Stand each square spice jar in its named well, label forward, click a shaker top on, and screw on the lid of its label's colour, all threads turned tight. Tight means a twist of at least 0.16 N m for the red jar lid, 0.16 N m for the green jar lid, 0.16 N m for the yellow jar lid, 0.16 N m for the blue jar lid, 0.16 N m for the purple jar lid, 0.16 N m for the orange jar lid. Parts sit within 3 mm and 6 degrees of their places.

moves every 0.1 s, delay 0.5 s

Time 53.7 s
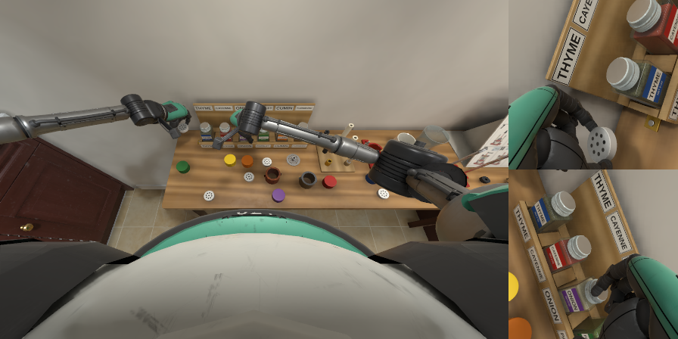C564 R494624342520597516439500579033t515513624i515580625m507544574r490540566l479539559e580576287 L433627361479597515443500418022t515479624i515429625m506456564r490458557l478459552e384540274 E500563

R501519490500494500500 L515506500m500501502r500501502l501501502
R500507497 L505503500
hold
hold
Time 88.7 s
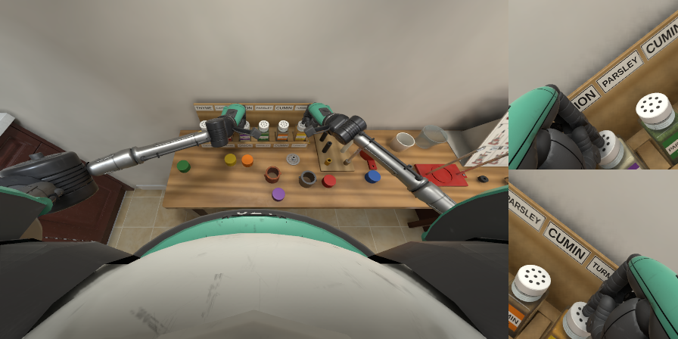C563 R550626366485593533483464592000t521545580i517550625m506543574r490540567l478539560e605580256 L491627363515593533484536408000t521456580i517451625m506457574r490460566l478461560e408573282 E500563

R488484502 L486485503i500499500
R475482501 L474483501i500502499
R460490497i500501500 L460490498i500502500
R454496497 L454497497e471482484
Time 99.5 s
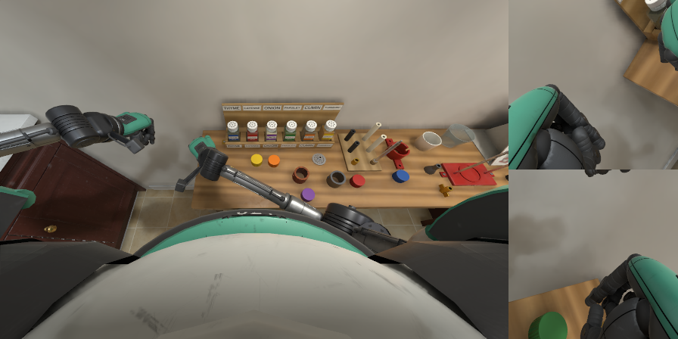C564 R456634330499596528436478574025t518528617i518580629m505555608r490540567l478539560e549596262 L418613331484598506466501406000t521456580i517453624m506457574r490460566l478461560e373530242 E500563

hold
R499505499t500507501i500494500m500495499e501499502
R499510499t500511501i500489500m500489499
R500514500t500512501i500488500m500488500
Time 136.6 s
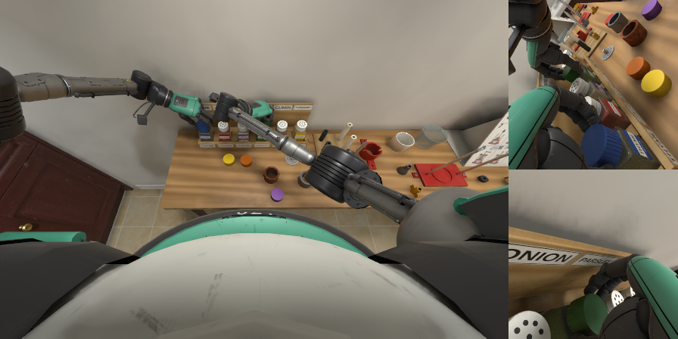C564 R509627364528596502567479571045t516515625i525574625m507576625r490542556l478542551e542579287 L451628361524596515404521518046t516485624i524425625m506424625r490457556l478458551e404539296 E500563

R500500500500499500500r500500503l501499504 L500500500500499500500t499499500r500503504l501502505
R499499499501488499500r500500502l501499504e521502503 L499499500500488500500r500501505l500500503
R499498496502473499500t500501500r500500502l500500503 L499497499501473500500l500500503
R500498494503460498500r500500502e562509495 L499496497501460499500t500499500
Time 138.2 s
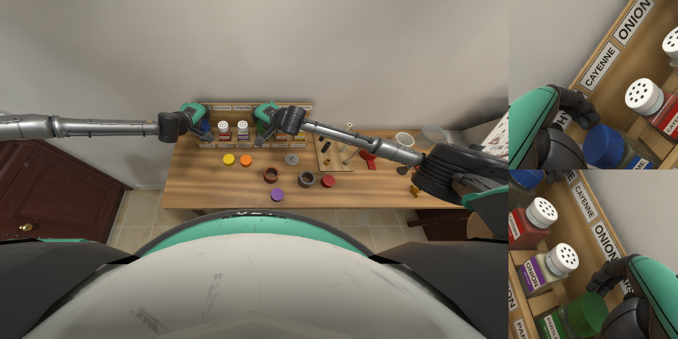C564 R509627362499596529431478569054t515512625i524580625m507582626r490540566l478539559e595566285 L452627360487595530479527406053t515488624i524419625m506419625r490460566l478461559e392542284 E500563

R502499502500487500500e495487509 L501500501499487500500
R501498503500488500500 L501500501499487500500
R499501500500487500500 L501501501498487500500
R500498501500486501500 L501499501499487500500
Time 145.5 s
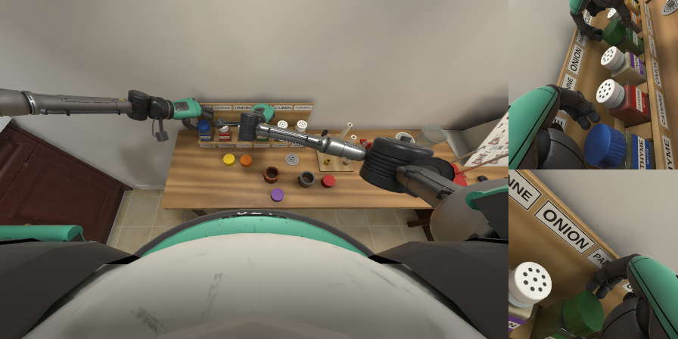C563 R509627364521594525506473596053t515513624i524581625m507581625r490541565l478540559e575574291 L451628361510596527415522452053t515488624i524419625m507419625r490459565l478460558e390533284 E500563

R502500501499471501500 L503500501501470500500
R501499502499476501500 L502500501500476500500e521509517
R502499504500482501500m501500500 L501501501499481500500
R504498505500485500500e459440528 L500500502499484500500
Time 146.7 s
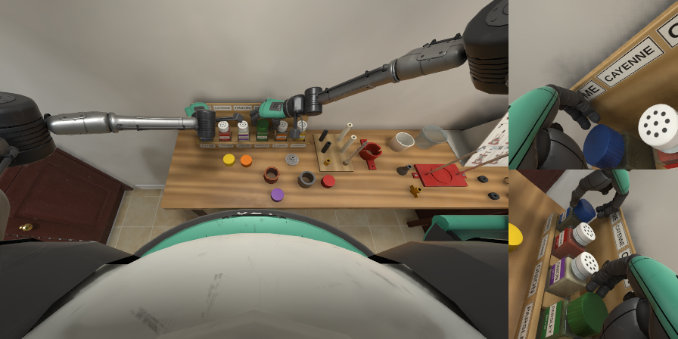C564 R510627364483596524405478521054t515513624i524581625m507582625r490540566l478539560e579525307 L452628361474595517533525409053t515488624i524419625m507419625r490460566l478461560e407551293 E500563

hold
R500499499
hold
Rt500504500i500496500m500496500 Lt500496500i500504500m500504500
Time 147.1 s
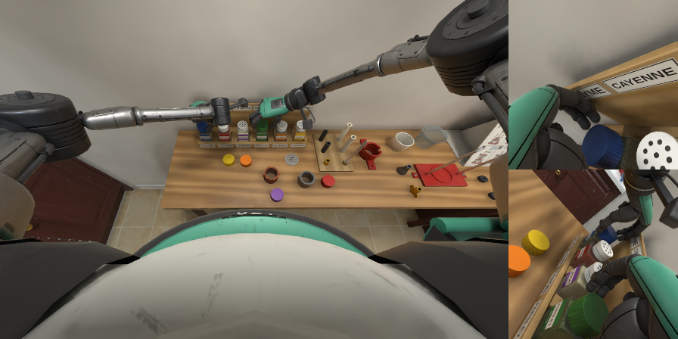C564 R509628363477596517403478490054t515513624i524581625m507581625r490540566l478539560e572529308 L452628362472596505561522423053t515488624i524419625m507419625r490460566l478461560e414555297 E500563

Rt500510500i500490500m500491500 Lt500490500i500510500m500509500
Rt500512500i500488500m500488500 Lt500488500i500512500m500512500
Rt500511500i500489500m500501500 Lt500497500i500511500m500499500
Rt501511498i499497499m499495498r500500499l501500499 Lt501488498i499503499m500505498l500500499
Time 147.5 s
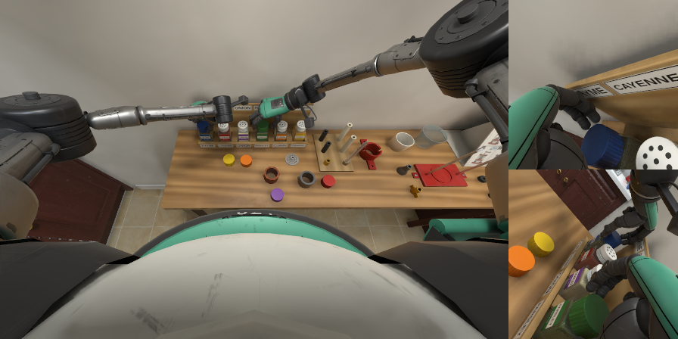C563 R509628363477596516403478488054t515513624i524581625m507581625r490540566l478539560e572530309 L452629362472596504563522425053t515488624i524419625m507419625r490460566l478461560e416555297 E500563

Rt503530491i498490497m499486495r500500497l501501497 Lt503469491i498510497m499513495r500500497l501499498
Rt504539486i497484495m499479493 Lt505454482i497519494m499522492l501499497
Rt503532489i498485496m500482494r500500497l501501497 Lt504454482i497522494m499523492r500500497
R499499499500504500500t504535487i498483495m500479493r500500497l501500498e509501498 L499499500500505500500t504455481i497525493m500526490r500500497l501500498
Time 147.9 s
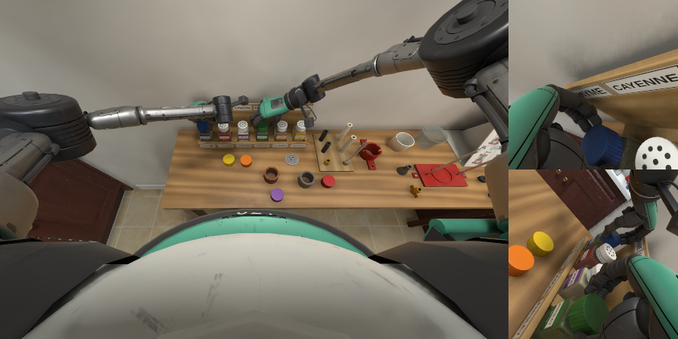C564 R509628363477596516403478488042t515517625i524573626m507576626r490540566l478539560e572529309 L452629362472596504563522425043t515484625i524427625m507425626r490460566l478461560e416555297 E500563

R499500498500518500500t504539484i497480494m500477491l501500498e527501493 L499499499500518501500t503459485i498522494m500524492r500500497l500500498
R499500498500532500500t505542482i497480494m499476491r500500497l500500498 L499499497500532501500t502465488i498518495m500520493r500500497l500500498
R498499498500543501500l500500498 L499500497501543501500t503461486i497519495m499522493r500500497l500500498e459480481
R496500498500547500500t504538485i497482495m499478492r500501497l500500498e547537475 L498500497501548500500t504456482i497522494m499524491l500499498
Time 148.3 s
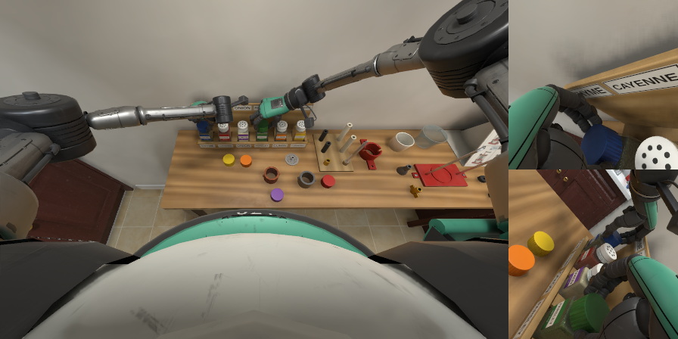C564 R509628363477596516403479488039t515521624i524573625m506577625r490540563l479540557e571529308 L452629362472596504563521425040t516480624i524426625m506424625r490460563l479460557e415555297 E500563

R497499498500550499500t504532489i498486496m500482494r500501497l500501498e536557472 L497500498500551500500t505454480i497523493m500525490r500499497l500499498
R498499501501552499500t505538485i497482495m500478492l500501498 L496500499500553501500l500499498
R499499503501554499500t506542482i497480494m500476491r500501498 L496500499500554501500l500499498
R498499503501555499500r500501499l500501499 L496501499500555500500r500499499e482478485
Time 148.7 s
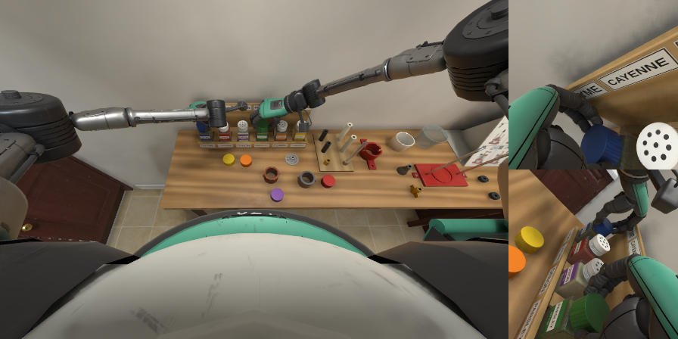C564 R509628363483596522404479517038t515521624i524572625m506576625r490540560l479540554e584531305 L452628361474596511538521410040t515481624i525427625m506425625r490460560l479460555e404550292 E500563

R498499502501556499500t504542482 L496501500500556499500e497473503
R498500503501556499500r500502499 L496500502501556499500e510476517
R498500504501555499500 L497499503501556500500r499498499e519488523
R498500504501554498500e429514506 L497500503500555500500e525508524
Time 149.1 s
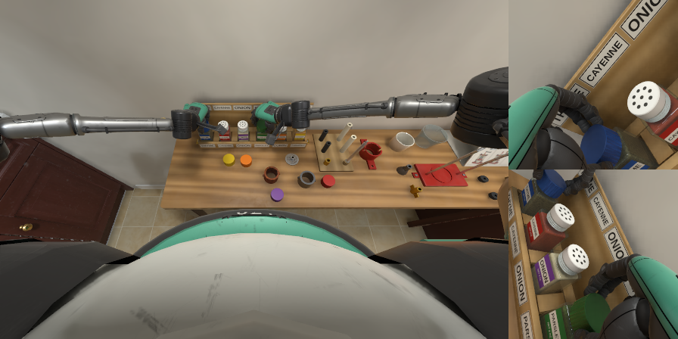C564 R509628363499596527431479569038t515521624i524572625m506576625r490541557l478541552e593547297 L452629361485596524479521404039t515481624i525428625m506425625r490459557l478459552e393544285 E500563

R499500504500549498500e432504504 L498500503499550500500
R500499504500541498500e441499501 L500501502499541500500
R502499502501525499500e463498501 L502501501500526500500t497455481
R502499501501511499500
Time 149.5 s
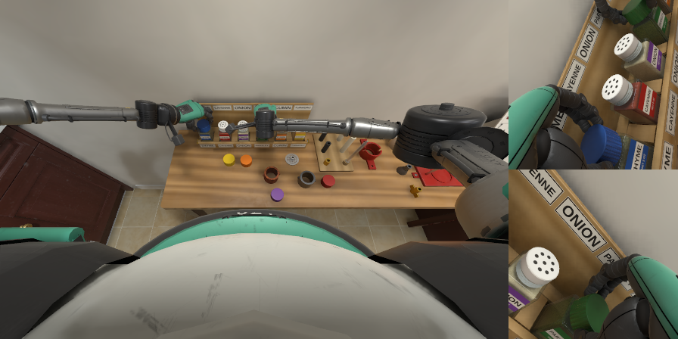C563 R509628364520596519508479597038t516521624i524572625m506576625r490542556l478542551e571564299 L452628361509596527414522454040t516481624i525428625m506425625r490459556l478459551e392532287 E500563

L503500498500504499500t491456481i497525492m500522491
hold
Rt510543482i497482495 L502500499t489456481
Rt508536487i498485496m499481493 Lt493462487i499520495m501518494
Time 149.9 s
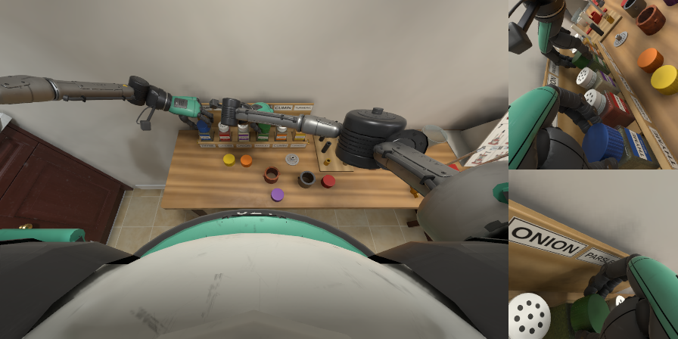C564 R509628364527596504561480577038t513521624i524571625m507576625r490543556l478542551e552565300 L451629361522596517403521508039t523480624i524426625m506426625r490457556l478458551e402537294 E500563

Rt503514497i499494499m499492498 Lt495485497i500508498m501507498
Rt499500500i500501500m500501500 Lt500501500i500499500m501500500
Rt499499500 Lt500501500m500499500
R501500500t500499500i500502500m500502500 Lt500501500i500498500m500498500
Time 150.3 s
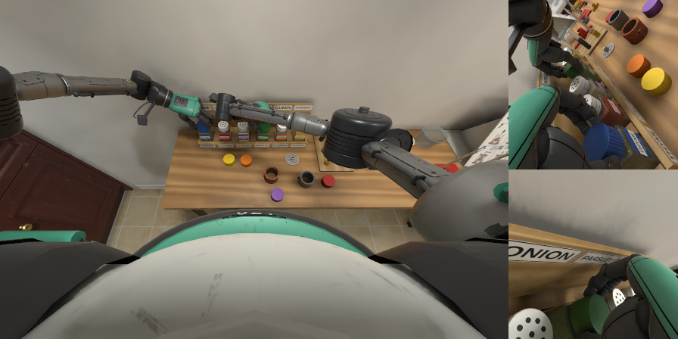C564 R509628364528596502568479570038t511521624i524571624m507576625r490543556l478542551e548564300 L451629361523596515404521517038t525480624i523426625m505427625r490457556l478458551e404538296 E500563

Rt500499500i500503500m500502500 Lt499501500i500497500m500498500
Rt500496500i500506500m500505500r500500501l500500501 L501500500t498504500i500495500m500495500r500500501l500500501
Rt502492500i499508501m500507500r500498504 Lt494507500i500494500m501494500r500502504l500500503
Rt502495500i499507501m500504500r500499503l501498505 Lt490506500i500497500m501496500r500501503l500501503
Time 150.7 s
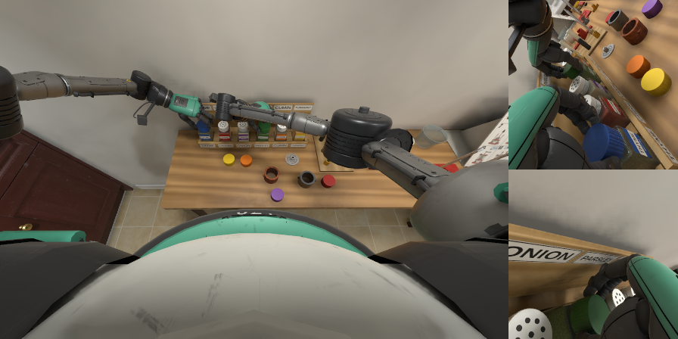C564 R509628364528596502568479570041t511518624i525571625m507577625r490543556l478542551e548564300 L451628361524596515404521517042t526482624i523425625m505426625r490457556l478458551e405538296 E500563

Rt503499500i499503500m499500500r500498506l500499503 Lt492502500r500502506l501502506
Rm500497500l501497504 L500499500t495499500r500501505l501501503
Ri500499500m500497500r500500504l501498503 L500489499500498500500r500500504l500500503
Rm500498500r500500502 L502479496500495500500t499498501r500500502l500500502
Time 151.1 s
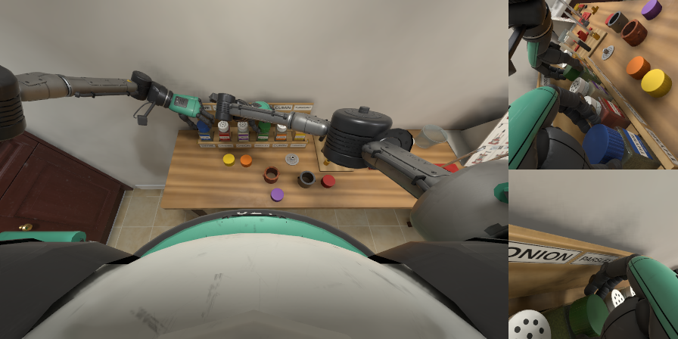C564 R509628364528596502568479570047t512516624i525575625m507580625r490543556l478542551e548564300 L451629361525596515404522518047t525485624i523422625m505423625r490457556l478458551e405539296 E500563

Rr500500502l500500502 L506478484500487500500i501500500r500500502e467482476
L512485469499479500500t500499500r500500502e459484465
Rr500500502 L518494457500470499500r500500502l501500501e460484460
Rl500501501 L522502451500463498500e469485464
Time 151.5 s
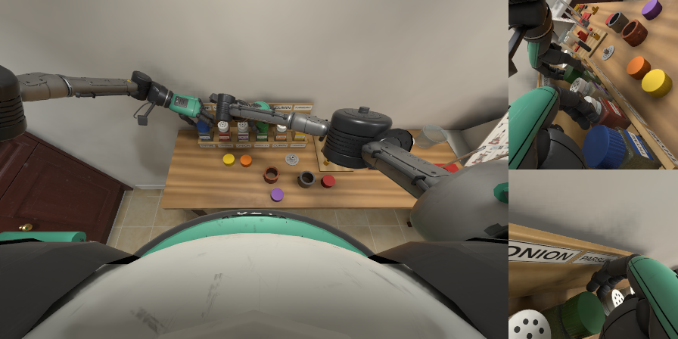C564 R509628364528596502568479570055t515512624i523581625m506582625r490540563l478539556e548564300 L451628361525596515404522518055t516489624i523419625m506419625r490460563l478460557e404538296 E500563

R500499499500493500500 L525509445500464498500l501501501
R500500498501482499500 L526515441500471498500
R500499498501473500500 L527517440500482499500
R501500498500469501500 L526521440e491528481
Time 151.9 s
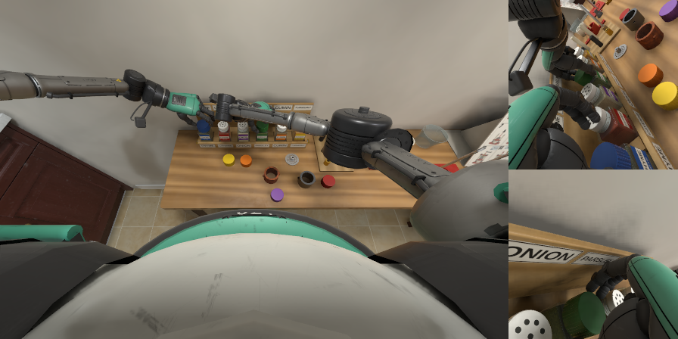C564 R509628364528596502568479571054t515512624i524580625m506581625r490541565l479538559e548564299 L454621353520596519402521497053t515487624i524419625m506419625r490459565l478460559e390530283 E500563

R502501499499475501500 L525522442e495534482
R501501500499487500500 L524523442500500500500e499534485
L521522448
R499499500 L518517458
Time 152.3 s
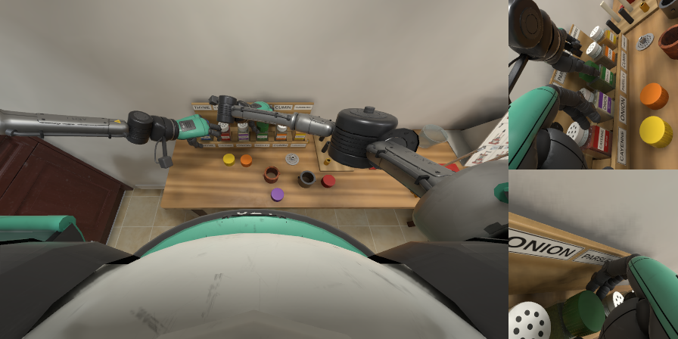C564 R509627364529596507555477580054t515512624i524580625m506581625r490541566l478539559e557565300 L464625331511596526414523454053t515487624i524419625m506419625r490460566l479461560e382532273 E500563

L512512472
L506506486
hold
L500500500
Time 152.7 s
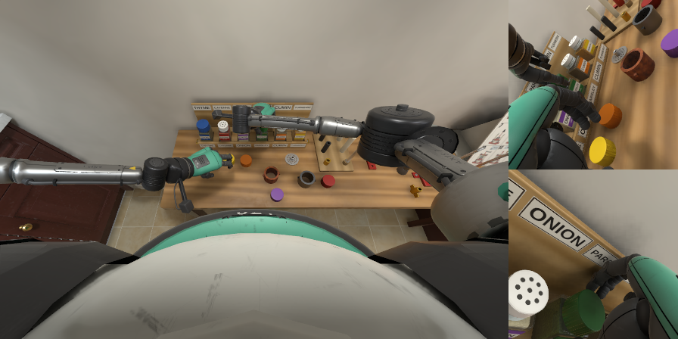C564 R509628364525596514531478593054t515512624i524580625m506581625r490541566l478539559e565563300 L474634307510596526416522451053t515487624i524419625m506419625r490460566l479461560e381545267 E500563

hold
Rt500506500i500494500m500494500
Rt500512500i500489500m500489500
Rt500512500i500488500m500488500
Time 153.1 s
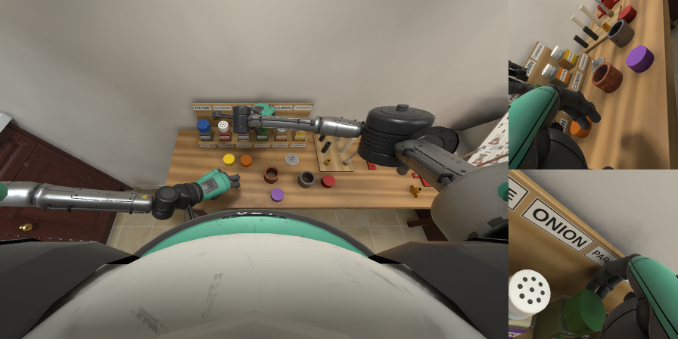C564 R509628364525596514531478593054t515512624i524580625m506581625r490541566l478539559e565564300 L478638298510596526416523451053t515487624i524419625m506419625r490460566l479461560e383549266 E500563

Rt501500500i500499500m500495500
Rt502517497i499492498m500494497r500500499l500500499
Rt503536489i498484496m499486494r500500497l501500497
Rt505548481i497477493m499480491
Rt505546482r500500497
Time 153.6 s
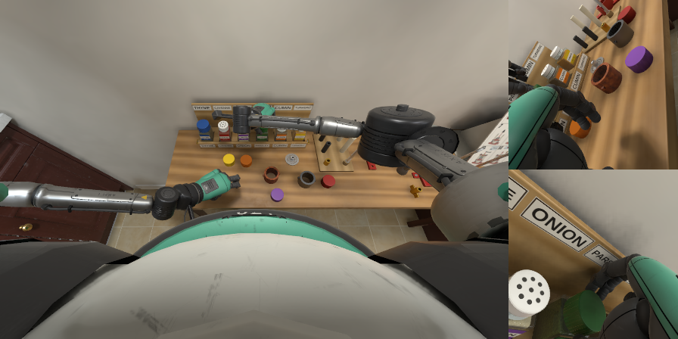C564 R509628364525596514531478593044t515517624i524576626m506576625r490541566l478539559e565564300 L478638298510596526416523451053t515487624i524419625m506419625r490460566l479461560e383549266 E500563

R500499501500507500500t506547481i497474492m500477491r499500497l501500498
R500499502501519500500l500500498
R500499503501528500500r500500497l500500498
R500499503501530499500t508547480l500500498
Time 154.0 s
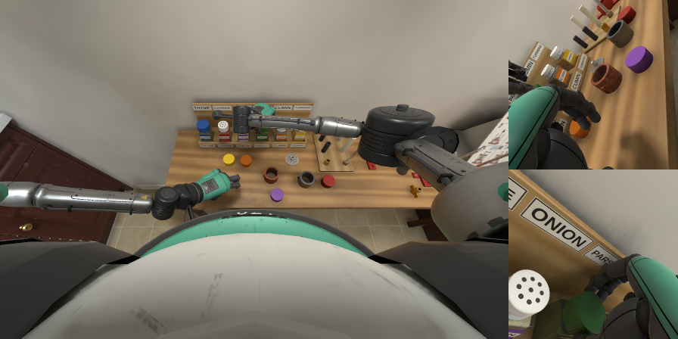C564 R509628364525596514531479593041t515518624i524574625m506573625r490541565l479539558e565564300 L478638298510596526416523451053t515487624i524419625m506419625r490460566l479461560e383549267 E500563

R500499501500524499500i496476493r500501497l500501498
R501499500500513499500
Rt513547480r500501498l500501498
hold
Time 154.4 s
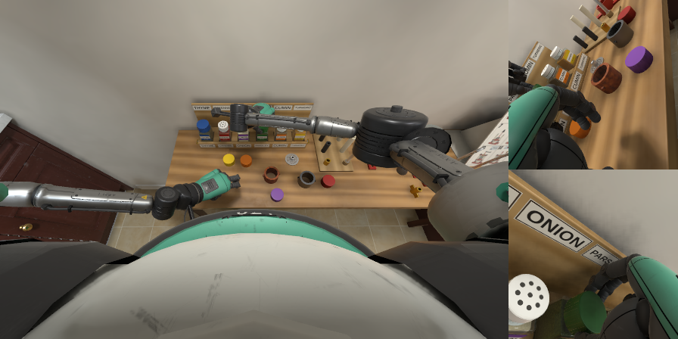C564 R509628364526596511541479589039t513519624i524573625m506573625r490540561l479539555e561565300 L478638298510596526416523451053t515487624i524419625m506419625r490460566l479461560e382549267 E500563

Rr500501498l500501499
hold
hold
Rt512547479r499501499l500501499
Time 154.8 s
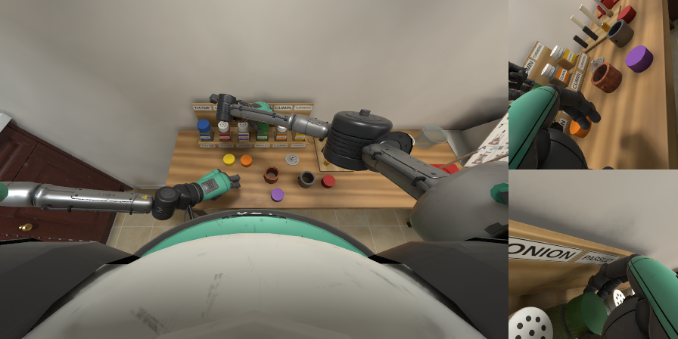C564 R510628364528596501567479571039t510519624i525573625m507573625r490541558l479540553e548565299 L478638298511596526416523451053t515487624i524419625m506419625r490460566l479461560e383549266 E500563

Rt508533490i497484496m499484495r500501500
Rt502508499i499496499m500496499r501500500l500499500
Rt499499500i500501500m500501500r500499500l500499501
R500499500t499499500i500501500m500502500
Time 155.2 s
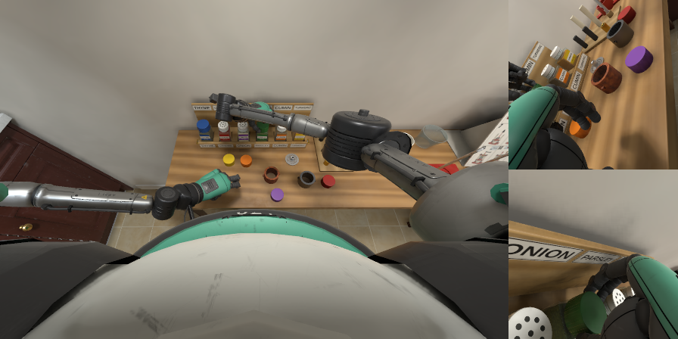C564 R509628364528596501567480571039t512519624i525573625m507573625r490542556l478541551e548565299 L478638298511596526416523451053t515487624i524419625m506419625r490460566l479461560e383549267 E500563

Rt500499500i500502500m500502500
Rt500499500i500502500m500502500
Rt501494500i500507500m500506500r500500502l501500501
Rt502494500i499509500m500507500r500499504l501499504
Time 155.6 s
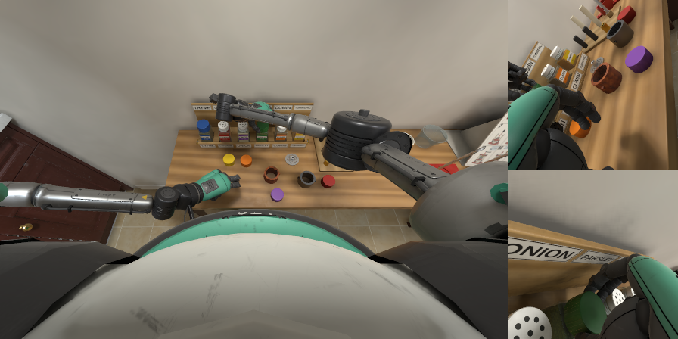C564 R509628364528596501567480571040t513518624i524573625m506573626r490543556l478542551e548565299 L478638298510596526416523451053t515487624i524419625m506419625r490460566l479461560e383549267 E500563

Rt503497500i499505500m500504500l501499503
Rt502501500i499500500r500499506l501498503
R500500500501496500500l500499504
R499499499501485500500r500500504e521498503
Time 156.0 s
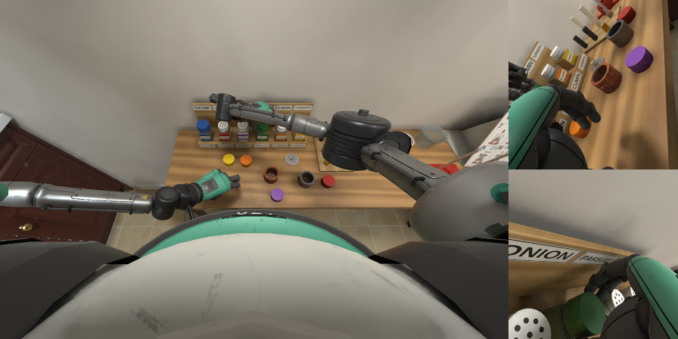C564 R509628364528596502567479571047t512515624i525576625m506576626r490542556l478541551e548565299 L478638298510596526416523451053t515487624i524419625m506419625r490460566l479461560e383549266 E500563

R500499497501475499500r500500502l500501503
R501500497500470500500r500500502l501500502
R502502498499473501500
R501501500499484501500
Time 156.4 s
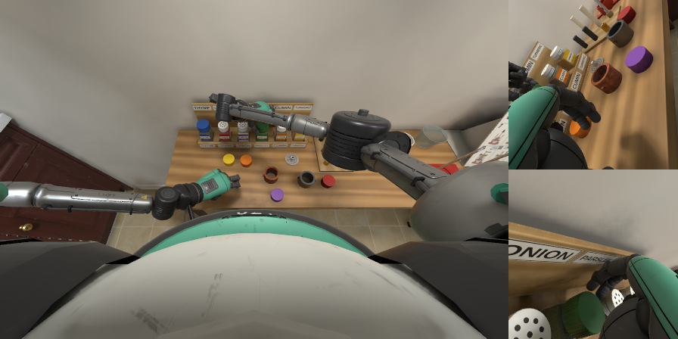C564 R509628364528596502567479571057t514511624i524583626m506582626r490541561l479540555e548565299 L478638298510596526416523451053t515487624i524419625m506419625r490460566l479461560e383549267 E500563

hold
hold
hold
hold
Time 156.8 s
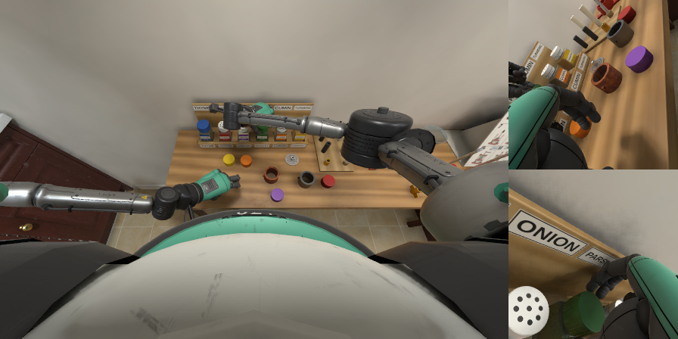C564 R509628364527596511544477587054t514512624i523581626m506582626r490540565l478539559e560565300 L478638298511596526416523451053t515487624i524419625m506419625r490460566l479461560e383549267 E500563

Rt501501500i500499500m500498500
Rt501507500i500493500m500493500
Rt500512500i500488500m500487500
Rt500512500i500488500m500487500
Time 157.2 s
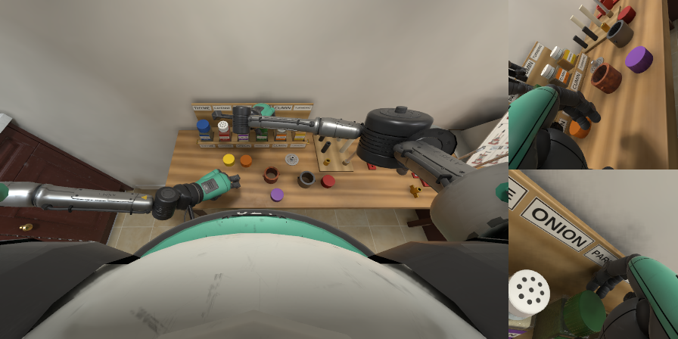C564 R509628364525596514531478592054t514512624i523581626m506582626r490540566l479539560e565564300 L478638298511596526416523451053t515487624i524419625m506419625r490460566l479461560e383549267 E500563

Rt500502500i500498500m500498499
Rt502521495i499491498m499492496r500500498l500500498
Rt504539487i498483495m499484493r500500497l500500497
Rt505547481i497477493m499478491l501500497
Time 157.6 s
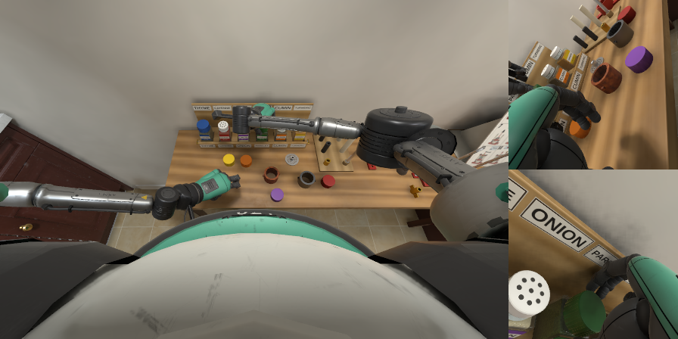C564 R509628364525596514532478592051t515514624i523579626m506579626r490540566l479539560e565564300 L478638298510596526416523451053t515487624i524419625m506419625r490460566l479461560e382549267 E500563

Rt505545482i497476493r500500497l501501497
R500499501500509500500t506546480i497473492m499475490r500500497
R501499502500521500500l500500498e473501502
R500499502500529499500t507546480m500476490r500500497l500500498
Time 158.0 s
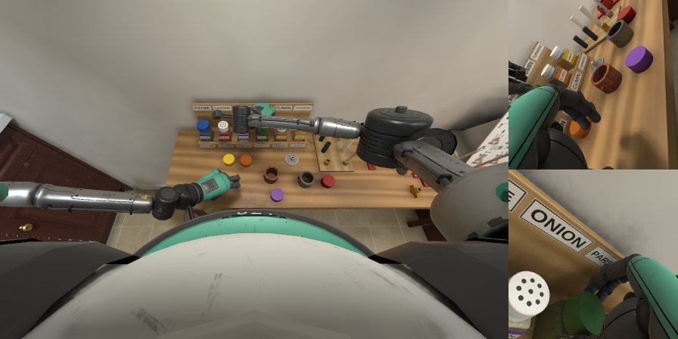C564 R509628364525596514532478592042t515517625i524575626m506574626r490540566l479539559e565564300 L478638298510596526416523451053t515487624i524419625m506419625r490460566l479461560e383549267 E500563

R500498502501530499500
R500499501501522499500r500501497l500501498
hold
hold
